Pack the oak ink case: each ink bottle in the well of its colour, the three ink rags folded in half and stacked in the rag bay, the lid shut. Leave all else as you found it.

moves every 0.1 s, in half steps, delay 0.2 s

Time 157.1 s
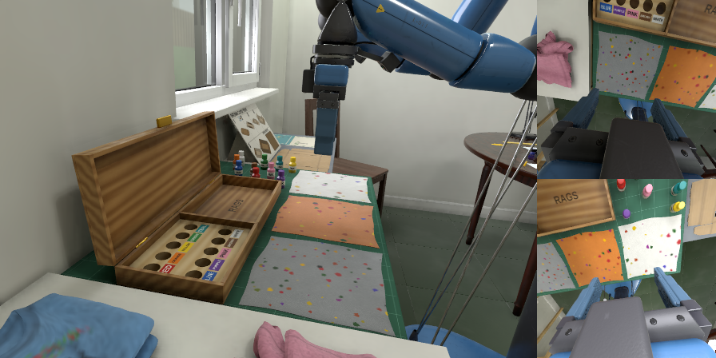C519 R545530502500600500522500598094e621494492 L529533394500600500522500598094e605497386

hold
B502500503
B506501511
B511503522
B517504532
B522506541
B526507549
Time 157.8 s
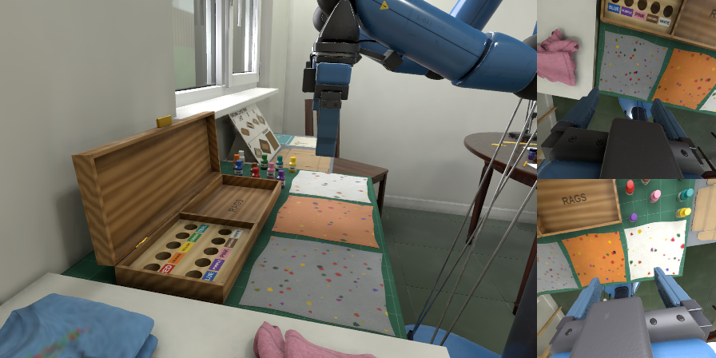C519 R539530497500600500517500598094e616494491 L528532388500600500517500599094e605497384

B529508555
B531508559
B532509562
B532509562
B531508560
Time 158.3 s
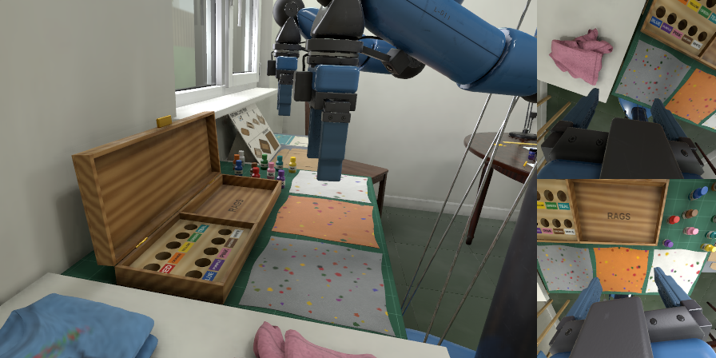C519 R512530469500600500497500600094e591494479 L523533360500600500497500600094e600497372

B529508557
B526507552
R503498501 L503498501 B523506544
B518504535
B513503525
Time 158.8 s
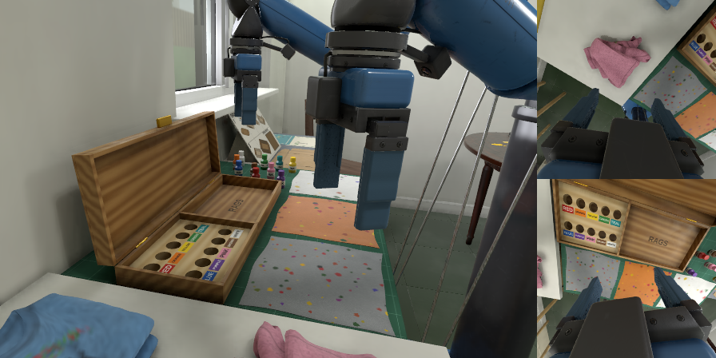C519 R490530433500600500476500597094e565494460 L525533330500600500476500597094e597497358

B507502514
hold
hold
hold
hold
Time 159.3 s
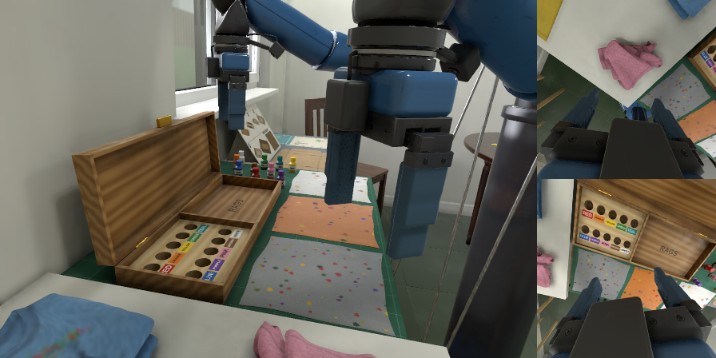C519 R486530422500600500470500595094e556494452 L527533321500600500469500595094e597497352

hold
hold
R502498516501504502460 L499494498499500503500
R505496539500508504460 L500486500498500505500
R508496559500512506460 L501478502497500510500
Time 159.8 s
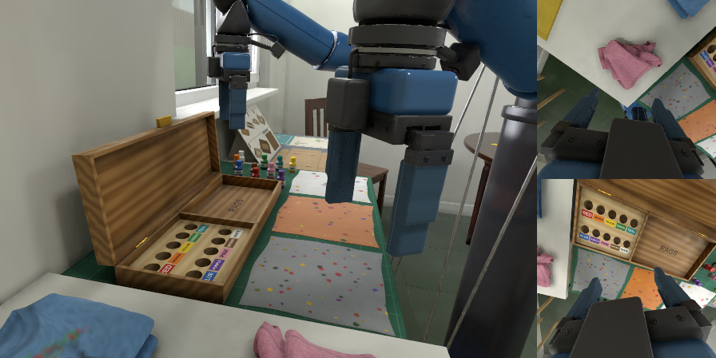C519 R486530422500600500470500595094e557494452 L527533321500600500469500595094e597497352

R508496574501514508460 L499474503496500512500
R510496591501518508460 L498470501495500515500
R511494599500522511471 L495466498495500515500
R510494601500522511500 L495464498495500515500
R511494603502520510500 L497464497496500517500
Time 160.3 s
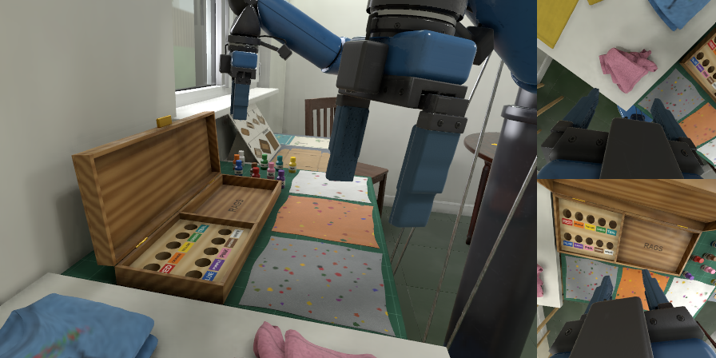C519 R488529442493600501484498599052e564497459 L526526321489599497470500595094e600498354

R511494603503522512500 L497464497494500517500
R511492603503522512500 L496464500493500516500
R511492603502522510500 L496464501495502515500
R511494603502522510500 L496464500496502517500
R509494604502522510500 L495464498494500517500
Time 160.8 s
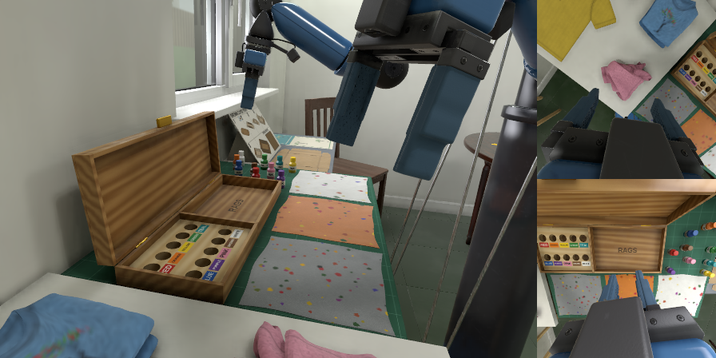C519 R491527471483598504505497600032e575500466 L525516321474596492470500595094e604499355

R509494604503520512500 L497464497493500516500
R512494605503522512500 L497464499495500515500
R511494603500522511500 L496464500496500517500
R508494591502518510500 L497468499495500515500
R508494579503516507500 L497474499496500512500
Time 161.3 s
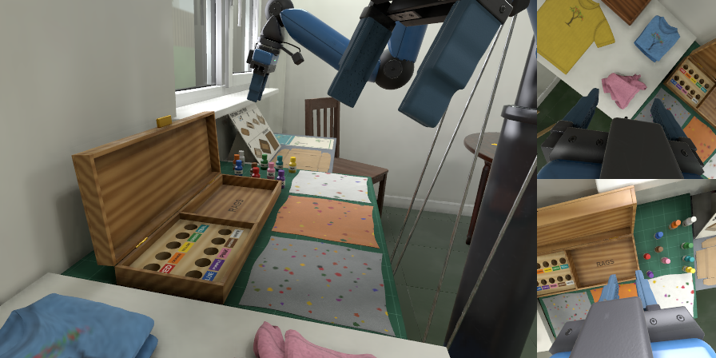C519 R495525499474596508525498597032e579500469 L524506320459590487470500595094e607499356

R505494561502514506500 L497480499497500510500
R503496546500510506500 L497484499498500507500
R503498533501506504500 L499488498498500505500
R503498523501504502500 L499492498
R502498510 L500496500
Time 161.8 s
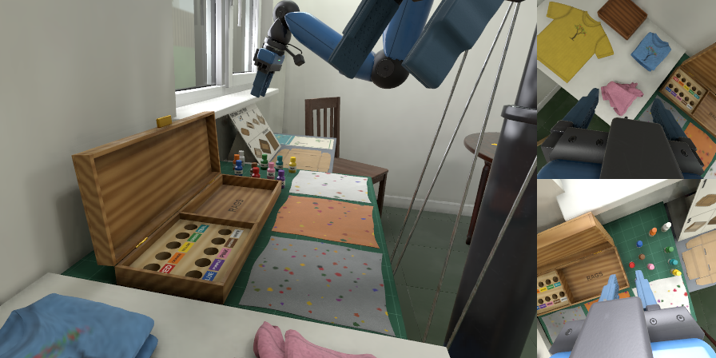C519 R497524517469594512537500593032e578500472 L523500320451586485470500595094e608500357

hold
R500500500
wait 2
R500504500 L500504500
R500514500e500516500 L500514500e503516501
R500526500e500530500 L500526500e500530500
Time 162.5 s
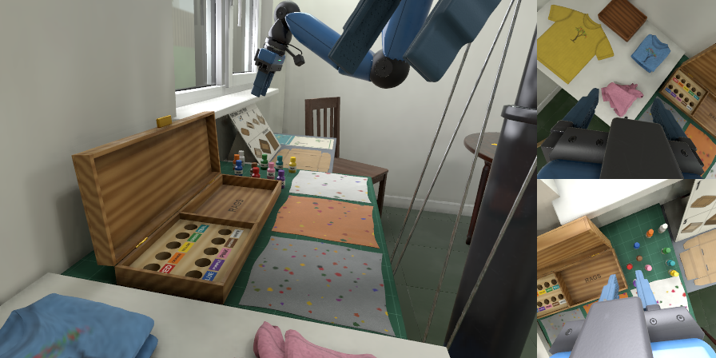C519 R497524519468594513538500592032e578500473 L523499320450585484470500595094e608500357

R500536500e500538500 L500536500e500538500
R500542500e502540499 L500542500e505540502
R500548500e504542499 L500550500e508542503
R500546500e502540499 L500546500e505542502
R500542500e502540499 L502540499e503540501
